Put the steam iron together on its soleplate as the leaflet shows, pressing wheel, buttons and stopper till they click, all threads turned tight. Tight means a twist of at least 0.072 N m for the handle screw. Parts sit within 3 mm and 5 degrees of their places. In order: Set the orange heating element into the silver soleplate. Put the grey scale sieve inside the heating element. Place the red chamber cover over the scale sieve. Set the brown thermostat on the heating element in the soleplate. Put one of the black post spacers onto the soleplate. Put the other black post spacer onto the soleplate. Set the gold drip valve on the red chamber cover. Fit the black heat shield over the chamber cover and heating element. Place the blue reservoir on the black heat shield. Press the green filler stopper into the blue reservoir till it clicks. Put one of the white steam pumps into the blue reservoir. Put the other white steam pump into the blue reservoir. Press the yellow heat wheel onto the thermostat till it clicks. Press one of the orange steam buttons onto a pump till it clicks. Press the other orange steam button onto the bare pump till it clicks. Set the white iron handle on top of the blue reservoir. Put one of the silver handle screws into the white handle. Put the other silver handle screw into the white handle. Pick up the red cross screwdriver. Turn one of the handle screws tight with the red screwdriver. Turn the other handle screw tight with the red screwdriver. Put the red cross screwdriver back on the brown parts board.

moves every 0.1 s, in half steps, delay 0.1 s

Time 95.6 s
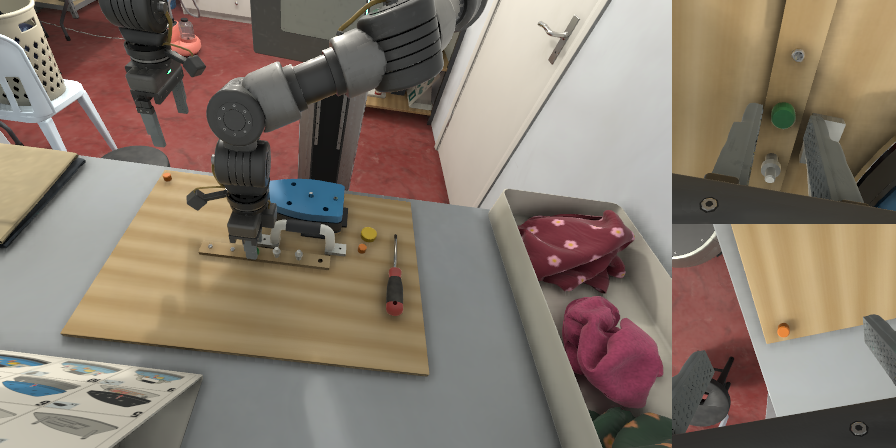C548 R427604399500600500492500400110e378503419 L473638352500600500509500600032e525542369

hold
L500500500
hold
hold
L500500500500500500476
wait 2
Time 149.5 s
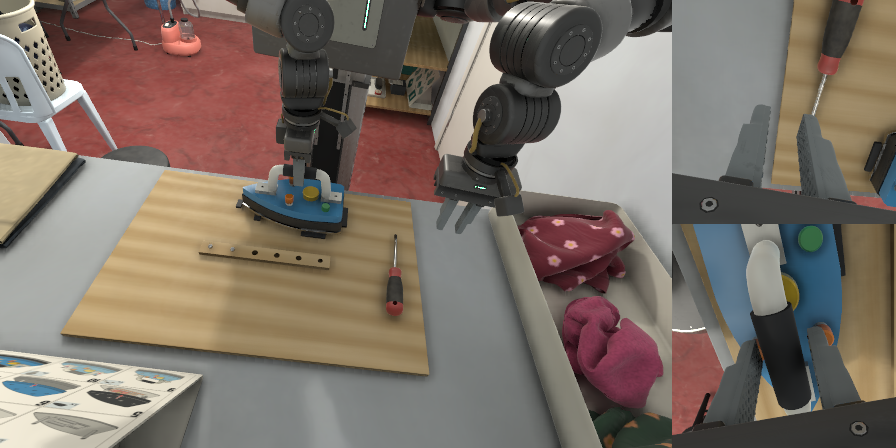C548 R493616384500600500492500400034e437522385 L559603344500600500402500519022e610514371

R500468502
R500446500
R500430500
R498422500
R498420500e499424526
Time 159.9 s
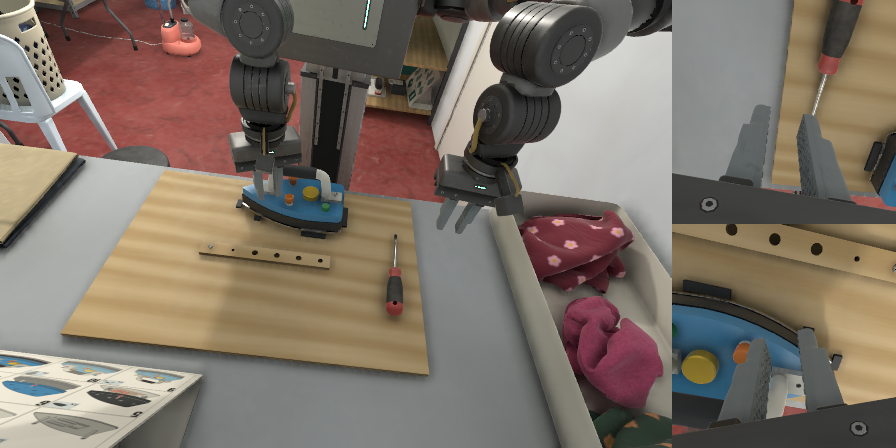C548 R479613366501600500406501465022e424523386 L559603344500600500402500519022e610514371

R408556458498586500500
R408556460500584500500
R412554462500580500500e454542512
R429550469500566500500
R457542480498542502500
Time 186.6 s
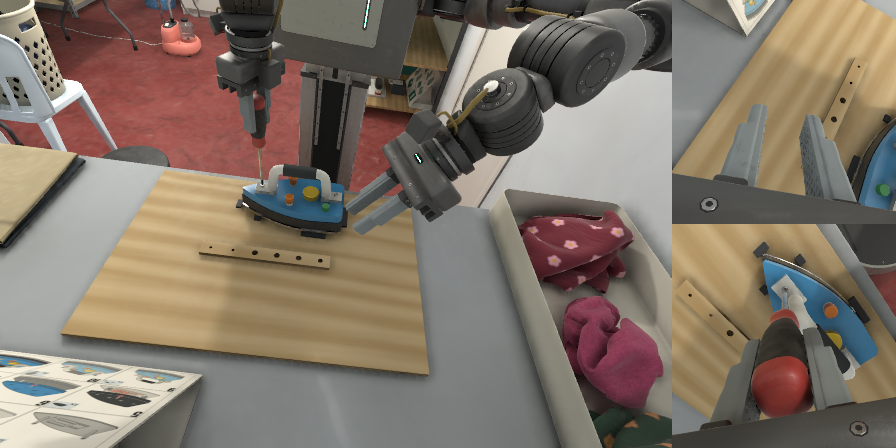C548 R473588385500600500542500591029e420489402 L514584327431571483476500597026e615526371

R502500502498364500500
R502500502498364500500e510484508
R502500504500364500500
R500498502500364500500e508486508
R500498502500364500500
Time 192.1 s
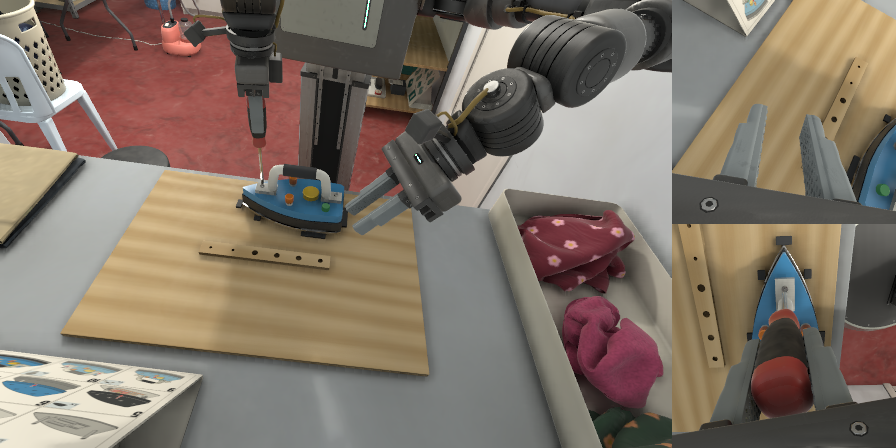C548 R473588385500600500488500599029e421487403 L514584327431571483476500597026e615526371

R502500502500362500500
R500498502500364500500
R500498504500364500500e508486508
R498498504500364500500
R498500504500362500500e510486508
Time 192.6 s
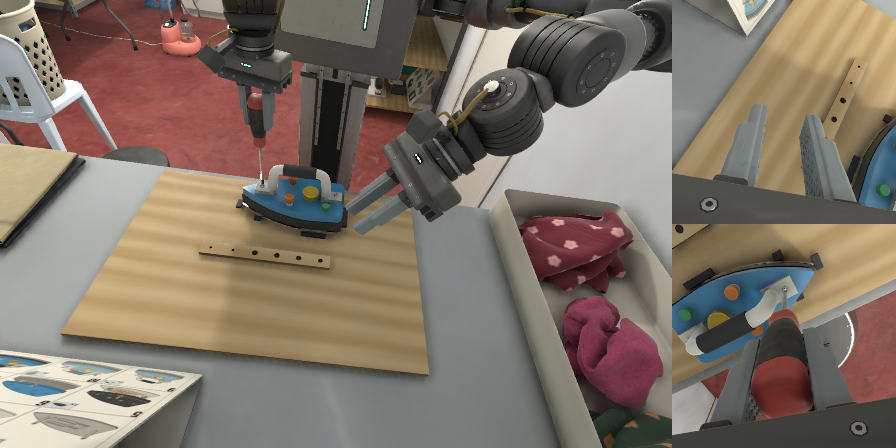C548 R473588385500600500406500534029e423485404 L514584327431571483476500597026e615526371

R498500502500364498500
R498500502500364498500e508486510
R498498500500364498500
R498498502498364500500
R498498500498364500500
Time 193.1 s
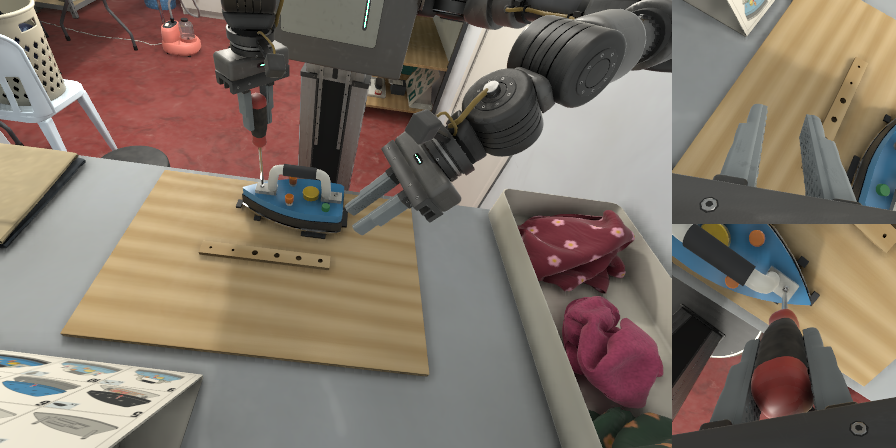C548 R473588386500600500436500423029e425482406 L514584327431571483476500597026e615526371

R498500500500362500500e510488508
R498500500500364500500
R498500500500362500500
R498500500500372500500e508492506
R498506498500412500500
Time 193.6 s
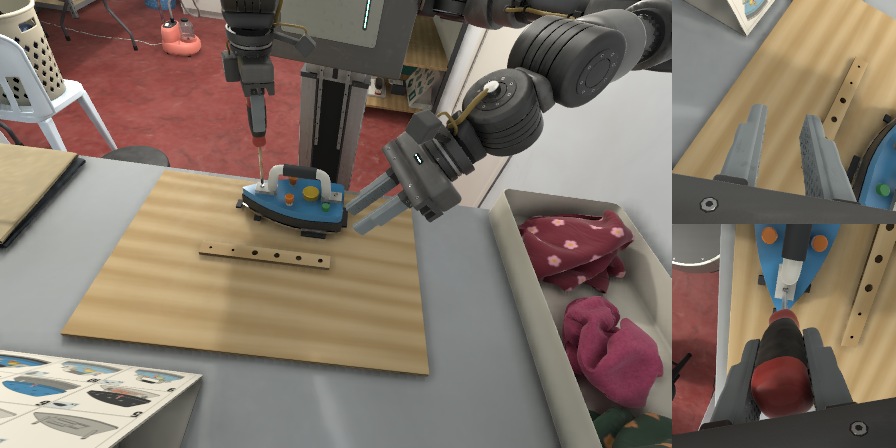C548 R472588386500600500541500409029e427479408 L514584327431571483476500597026e615526371

R498512500
R500512500
hold
hold
R500504502502550500500
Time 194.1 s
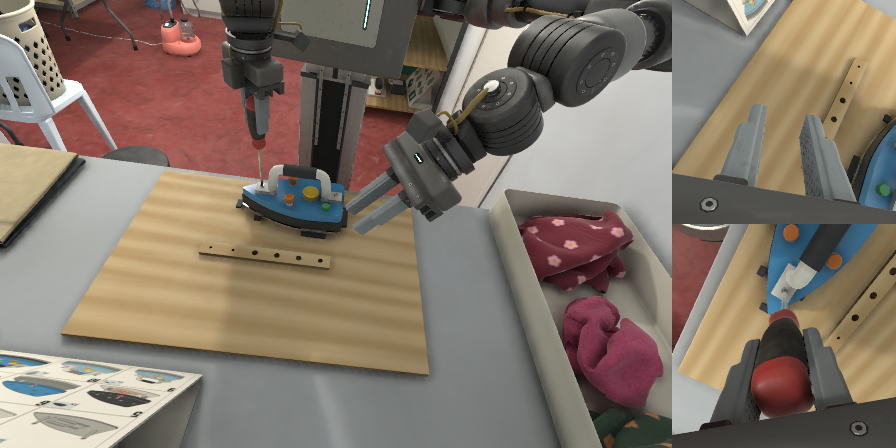C548 R472590385500600500565500424029e428479408 L514584327431571483476500597026e615526371

R500504502502598500500e498508494
R502504502502632500500
R502504502502636500500
R502504502500640500500e492514490
R502504502500638500500
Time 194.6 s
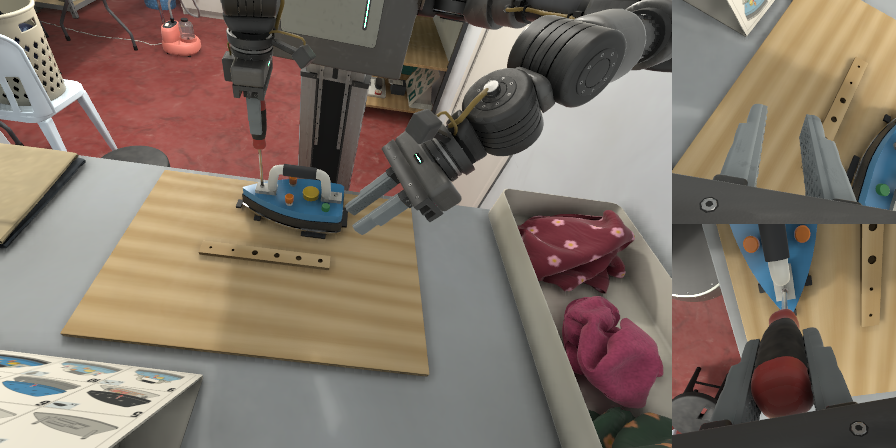C548 R473590386500600500488500401029e427481407 L514584327431571483476500597026e615526371

R502504502502640500500e494512492
R502504500502640500500
R502504500502640498500
R502504500500638498500e492514490
R502504500500638498500
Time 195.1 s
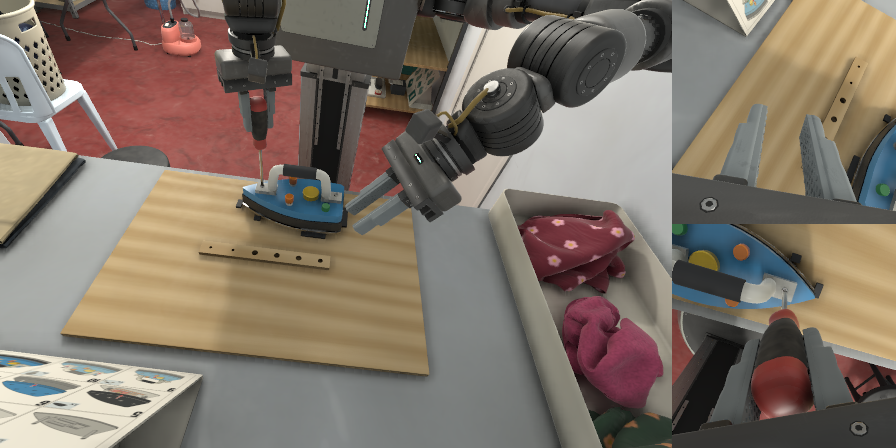C548 R473590385499600500406499467029e425484405 L514584327431571483476500597026e615526371

R502504498502638498500
R502504498502638500500e492516490
R500504496502640498500
R500504498500640498500e492512494
R498504498500640498500
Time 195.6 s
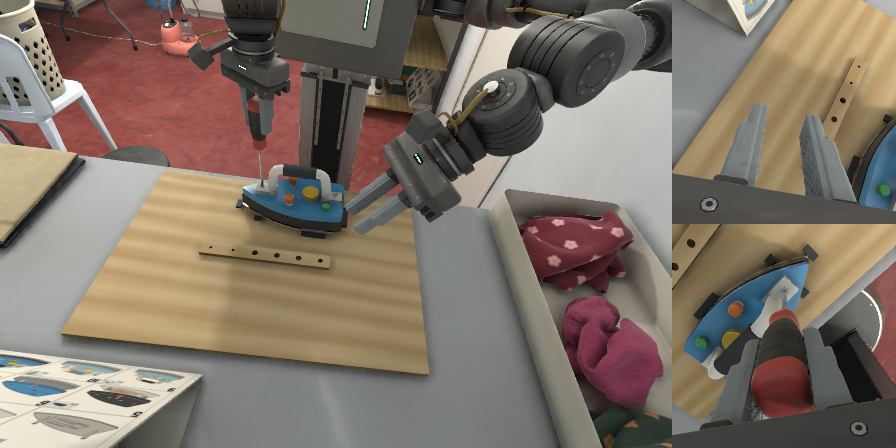C548 R473590385500600500428500570029e423486403 L514584327431571483476500597026e615526371

R498504498500638500500
R498504498500640500500e490516492
R498504498500640500500
R498504500500638500500e492512494
R496504500500638500500
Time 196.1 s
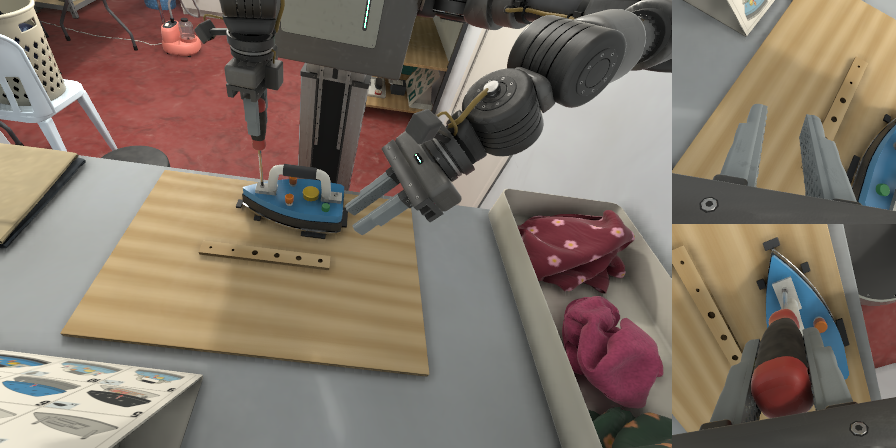C548 R473590385500600500531500595029e421489402 L514584327431571483476500597026e615526371

R496502500500630500500e492510494
R498496500500590500500
R498490500500534500500
R500490500498462500500
R502494502498406500500e506486508
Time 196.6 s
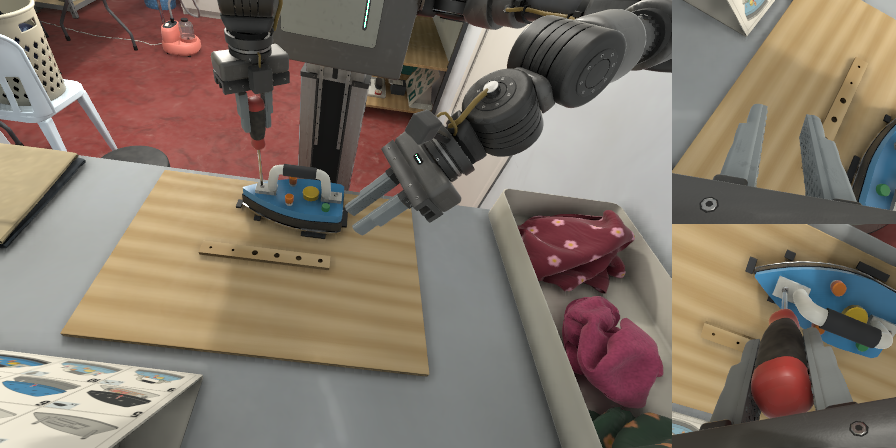C548 R472589385500600500585500552029e419490401 L514584327431571483476500597026e615526371

R504498502500372500500
R504498500500364500500
R502500500500364500500e510488506
R502500500500364500500
R502498502498364500500
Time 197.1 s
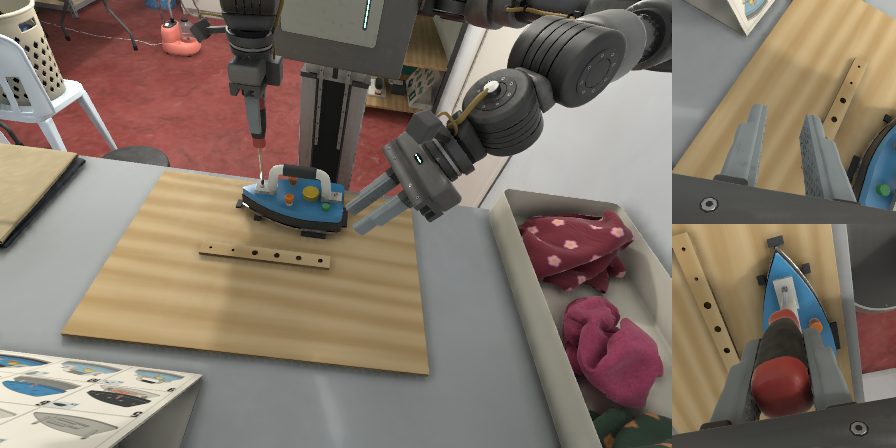C548 R473589385500600500499500600029e421488403 L514584327431571483476500597026e615526371

R502498502498364500500e510486508
R500498502498364500500
R500500502500362500500e510486508
R500500502500364500500
R500500502500364500500e510488508
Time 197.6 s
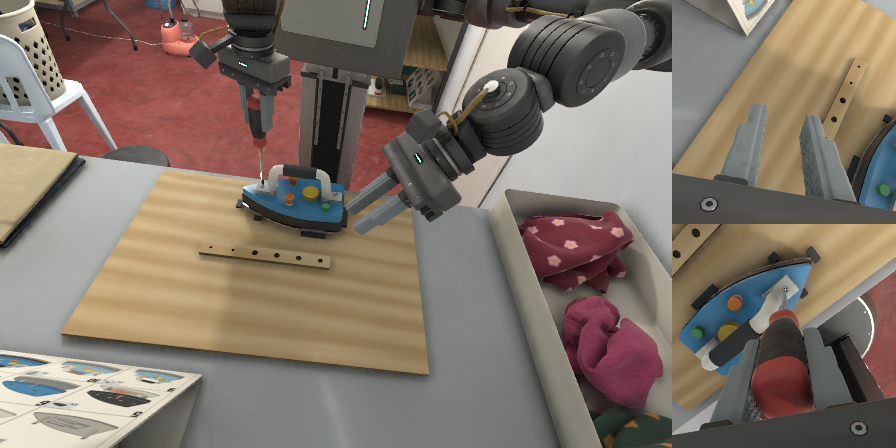C548 R473589385500600500410500543029e423485404 L514584327431571483476500597026e615526371

R500498504500364500500
R498498504500364500500
R498498502500364500500e508488510
R498500502500364500500
R498500500500364500500e510486510
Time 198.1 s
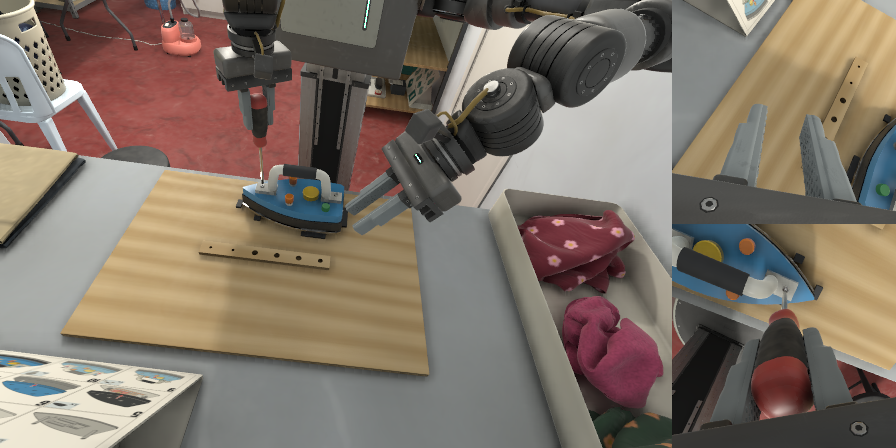C548 R473588386500600500415500448029e425483406 L514584327431571483476500597026e615526371

R498500502500362498500
R496498500500364500500
R496500500500364500500e508488508
R498500500500364500500
R498500500500372500500
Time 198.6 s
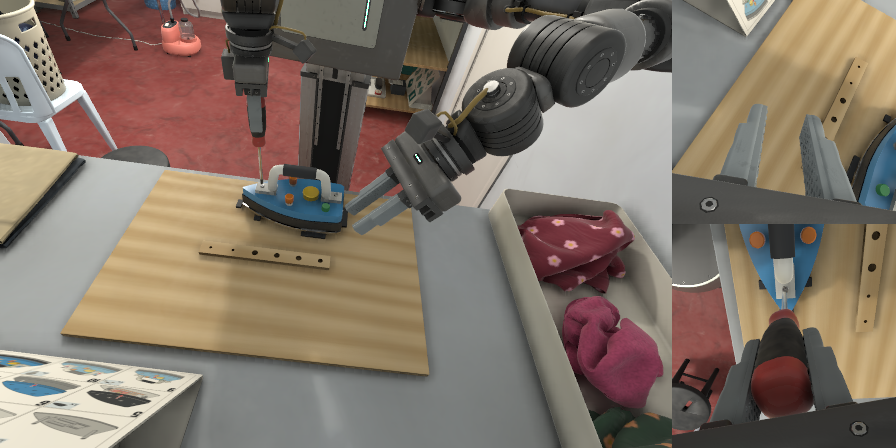C548 R472589386500600500520500402029e427480408 L514584327431571483476500597026e615526371

R500506500500414500500
R498512498500460500500
R500512500
hold
hold
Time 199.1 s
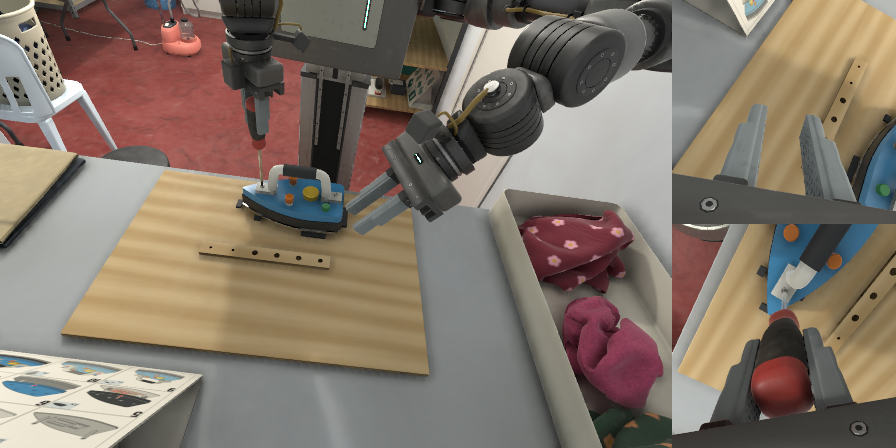C548 R472590385500600500565500424029e428480407 L514584327431571483476500597026e615526371

R500504502502550500500e502502498
R500504502502600500500
R500504502502632500500
R502504502502636500500e492512490
R502504502502638500500
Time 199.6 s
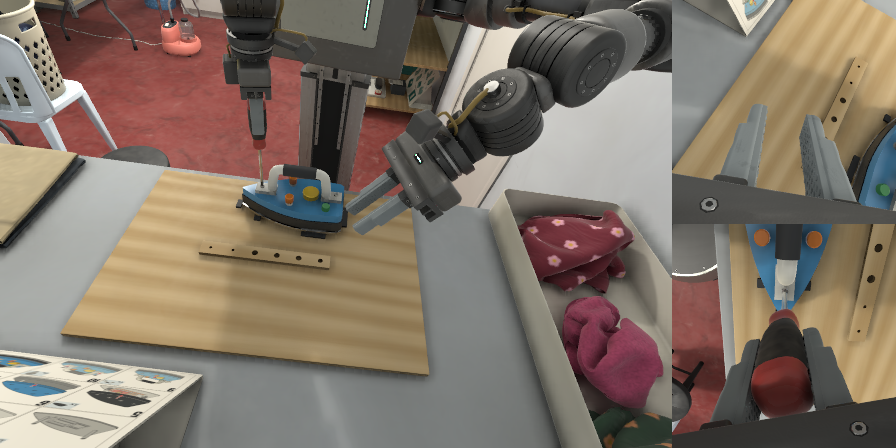C548 R473590386500600500510500400029e427481407 L514584327431571483476500597026e615526371

R502504502500640500500
R502504502500640500500e492514490
R502504500502638498500
R502504500502640498500e492512492
R502504500502640500500
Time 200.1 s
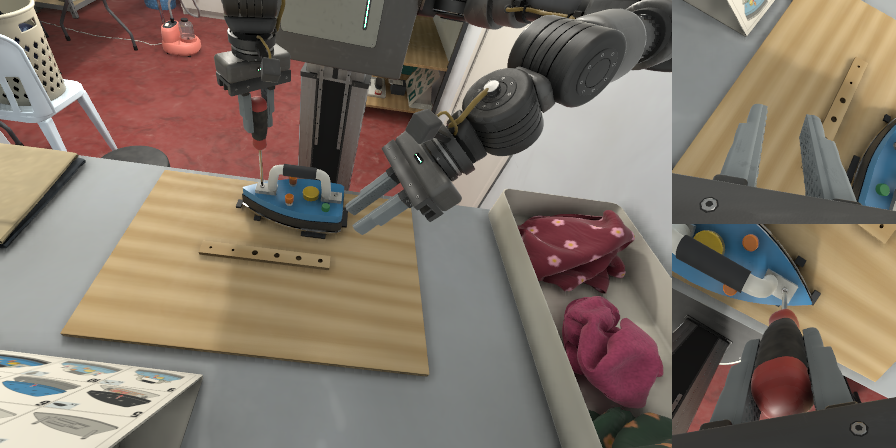C548 R473590386500600500422499438029e425483405 L514584327431571483476500597026e615526371

R502504498502638500500
R502504498500640500500e490516490
R500504498500638498500
R500504498500638498500e490512494
R500504498500638498500
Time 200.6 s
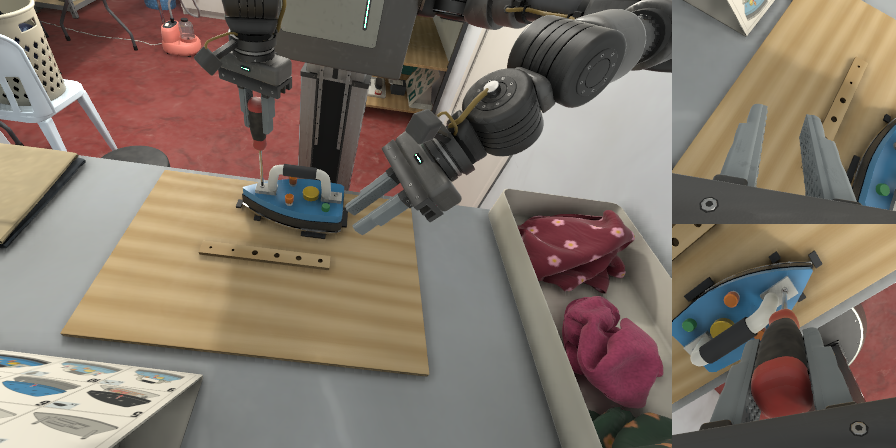C548 R473590385500600500415500552029e424486403 L514584327431571483476500597026e615526371

R500504498500640500500
R500504498500638500500e490514492
R498504498500638500500
R498504498500638498500e490512494
R496504500500638498500
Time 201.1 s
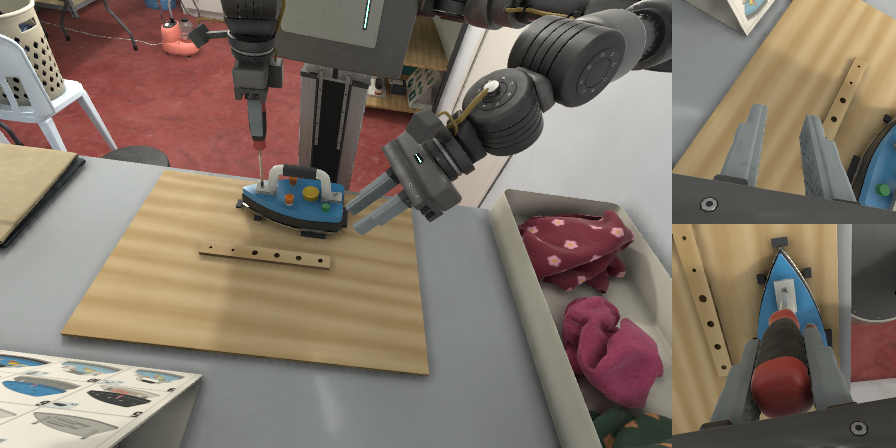C548 R473590385500600500498500600029e422488402 L514584327431571483476500597026e615526371

R496504500500640500500
R498504500500632500500e492512494
R498496500500588500500
R498490500500534500500
R500490500500462500500
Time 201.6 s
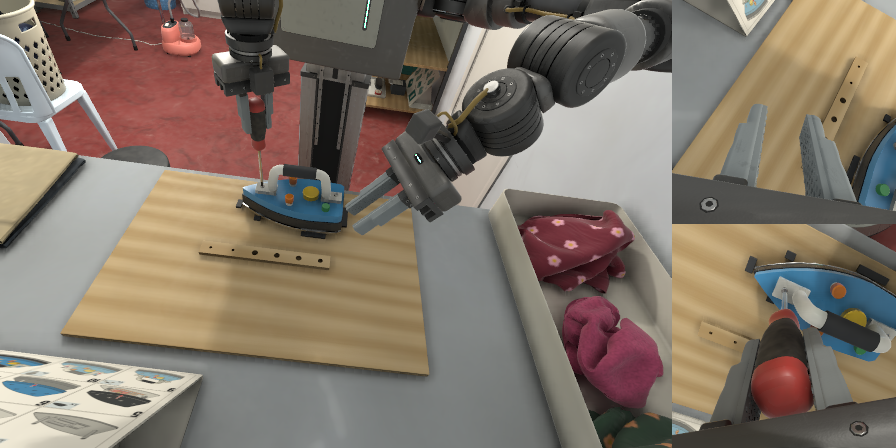C548 R472590385500600500585500553029e420491401 L514584327431571483476500597026e615526371

R502494500500406500500
R504498500498374500500e510486506
R504498500498364500500
R502498500498364500500e512484508
R502500502500364500500
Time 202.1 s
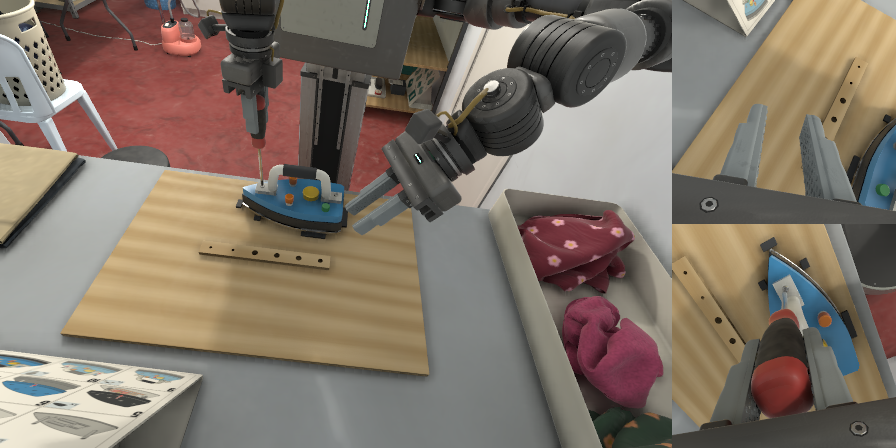C548 R473589385500600500520500598029e421488402 L514584327431571483476500597026e615526371

R500500502500366500500e510486508
R500500502500364500500
R502498502500362500500
R502498504500364500500e510488508
R500500504500364500500
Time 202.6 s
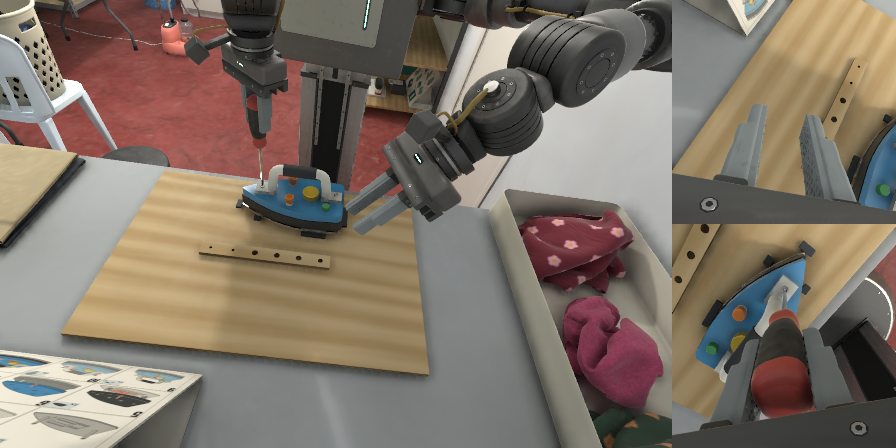C548 R473589385500600500421500562029e423486404 L514584327431571483476500597026e615526371

R498500504498366500500e510486510
R500500502500364500500
R498498502500362500500e508486508
R498498502500364498500
R498498502500364498500e506486510
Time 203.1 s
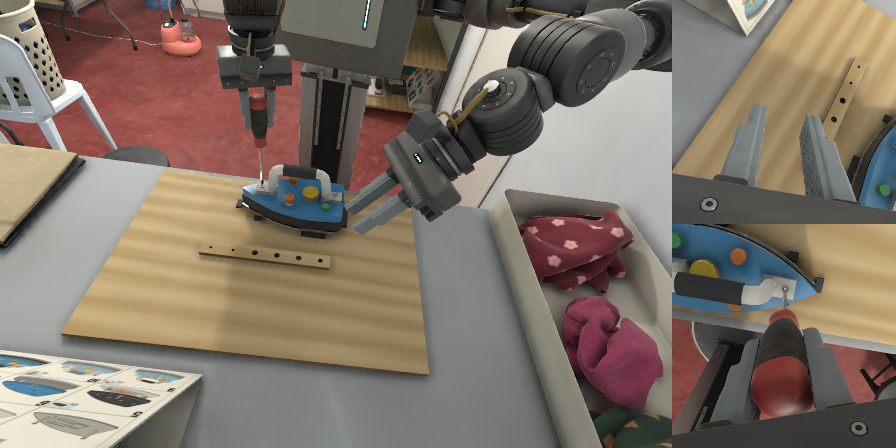C548 R473589386500600500409500457029e425483405 L514584327431571483476500597026e615526371

R498500500500364500500
R498500500500362500500
R498500500500362500500e508490508
R498498500500364500500
R498498500500364500500
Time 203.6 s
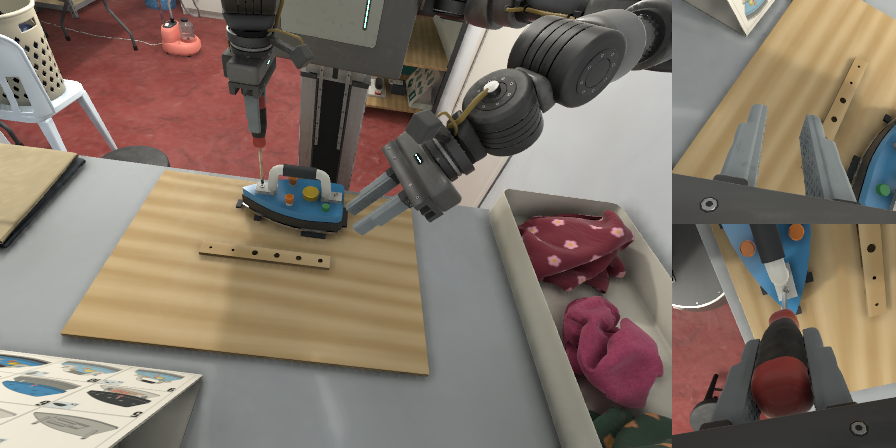C548 R473589386500600500487500401029e427481407 L514584327431571483476500597026e615526371

R498500500500372500500e508490506
R498508500500414500500
R498512500500460500500
R500512500
hold
